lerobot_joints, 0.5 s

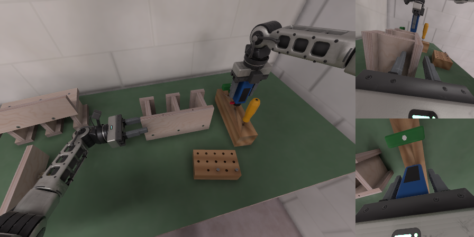R joints 89 33 -101 65 -86 79 23, 564 -237 155, 1 0 -100, 15 -99 0, 64. L joints 12 21 -9 70 -61 76 -102, 457 129 94, 25 -97 6, -97 -25 -1, 42. Torso joints 466. Base. Head 0 50. Camera 117 1 535, 64 0 -77, 1 -100 0
{"right_j1.pos": 89.3, "right_j2.pos": 33.1, "right_j3.pos": -100.6, "right_j4.pos": 64.7, "right_j5.pos": -85.9, "right_j6.pos": 79.5, "right_j7.pos": 22.9, "right_grip.pos": 58, "left_j1.pos": 11.6, "left_j2.pos": 21.4, "left_j3.pos": -9.4, "left_j4.pos": 70.2, "left_j5.pos": -60.5, "left_j6.pos": 75.5, "left_j7.pos": -101.9, "left_grip.pos": 38, "t1.pos": 466.1, "forward.pos": 0.0, "left.pos": 0.0, "turn_left.pos": 0.0, "pan.pos": 0.4, "tilt.pos": 50.0}

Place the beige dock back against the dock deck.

{"right_j1.pos": 93.4, "right_j2.pos": 33.9, "right_j3.pos": -99.2, "right_j4.pos": 66.2, "right_j5.pos": -84.5, "right_j6.pos": 84.1, "right_j7.pos": 23.4, "right_grip.pos": 58, "left_j1.pos": 10.7, "left_j2.pos": 25.2, "left_j3.pos": -7.7, "left_j4.pos": 72.0, "left_j5.pos": -59.6, "left_j6.pos": 75.9, "left_j7.pos": -99.1, "left_grip.pos": 38, "t1.pos": 466.2, "forward.pos": -0.1, "left.pos": 0.0, "turn_left.pos": 0.0, "pan.pos": 0.6, "tilt.pos": 50.0}
